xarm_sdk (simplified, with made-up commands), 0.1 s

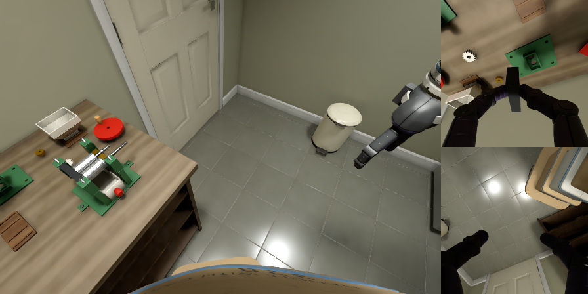R 270 -333 257, 0 0 -100, -35 94 0, 69, tips 0 -43 146, 0 42 147. L 393 538 177, 37 18 -91, -43 90 0, 9, tips 0 12 145, 0 -14 146. Base. Camera 88 -7 576, 59 -8 -80, -13 -99 0
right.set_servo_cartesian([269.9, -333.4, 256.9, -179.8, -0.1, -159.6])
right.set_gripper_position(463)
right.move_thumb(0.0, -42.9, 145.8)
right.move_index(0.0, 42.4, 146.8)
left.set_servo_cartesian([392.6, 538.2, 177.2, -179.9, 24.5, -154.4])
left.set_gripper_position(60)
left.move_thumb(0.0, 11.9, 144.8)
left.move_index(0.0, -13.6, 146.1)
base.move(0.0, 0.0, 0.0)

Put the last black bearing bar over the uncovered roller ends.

right.set_servo_cartesian([270.1, -333.8, 256.6, -179.9, -0.1, -159.6])
right.set_gripper_position(462)
right.move_index(0.0, 42.1, 146.8)
left.set_servo_cartesian([399.0, 493.4, 192.4, -179.9, 24.4, -151.4])
left.set_gripper_position(0)
left.move_thumb(0.0, -15.7, 128.4)
left.move_index(0.0, 28.2, 117.1)
